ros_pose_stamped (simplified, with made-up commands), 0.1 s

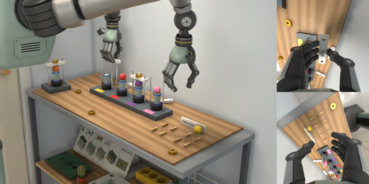R 558 -206 1058, -3 0 -100, -98 20 3, 47, tips 0 -33 145, 23 31 147, 0 32 147, -23 31 147. L 598 400 994, -3 -2 -100, 96 28 -3, 17, tips 0 18 144, 23 -17 146, 0 -17 147, -23 -17 146. Base. Camera -300 -1345 1578, 48 80 -36, 86 -51 1
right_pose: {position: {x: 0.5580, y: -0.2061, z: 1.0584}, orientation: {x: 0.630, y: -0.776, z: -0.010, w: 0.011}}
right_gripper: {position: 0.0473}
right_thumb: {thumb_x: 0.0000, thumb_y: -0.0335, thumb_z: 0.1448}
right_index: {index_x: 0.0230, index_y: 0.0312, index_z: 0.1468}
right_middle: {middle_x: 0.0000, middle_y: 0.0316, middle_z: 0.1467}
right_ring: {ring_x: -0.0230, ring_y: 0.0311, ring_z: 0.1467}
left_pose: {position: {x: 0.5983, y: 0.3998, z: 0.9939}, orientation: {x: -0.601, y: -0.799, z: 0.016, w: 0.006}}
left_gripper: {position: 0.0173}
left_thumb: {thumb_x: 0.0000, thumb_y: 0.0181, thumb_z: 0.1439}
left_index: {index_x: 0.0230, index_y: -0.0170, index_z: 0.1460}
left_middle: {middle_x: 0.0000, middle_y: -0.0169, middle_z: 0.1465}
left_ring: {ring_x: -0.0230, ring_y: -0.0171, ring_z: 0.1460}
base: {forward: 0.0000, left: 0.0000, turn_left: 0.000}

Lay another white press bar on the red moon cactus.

right_pose: {position: {x: 0.5584, y: -0.2060, z: 1.0582}, orientation: {x: 0.631, y: -0.776, z: -0.010, w: 0.012}}
right_gripper: {position: 0.0471}
right_thumb: {thumb_x: 0.0000, thumb_y: -0.0331, thumb_z: 0.1448}
right_index: {index_x: 0.0230, index_y: 0.0308, index_z: 0.1466}
right_middle: {middle_x: 0.0000, middle_y: 0.0314, middle_z: 0.1462}
right_ring: {ring_x: -0.0230, ring_y: 0.0315, ring_z: 0.1467}
left_pose: {position: {x: 0.5859, y: 0.3464, z: 1.0218}, orientation: {x: -0.611, y: -0.791, z: 0.021, w: 0.011}}
left_gripper: {position: 0.0024}
left_thumb: {thumb_x: 0.0000, thumb_y: 0.0072, thumb_z: 0.1400}
left_index: {index_x: 0.0230, index_y: -0.0112, index_z: 0.1442}
left_middle: {middle_x: 0.0000, middle_y: -0.0102, middle_z: 0.1445}
left_ring: {ring_x: -0.0230, ring_y: -0.0114, ring_z: 0.1441}
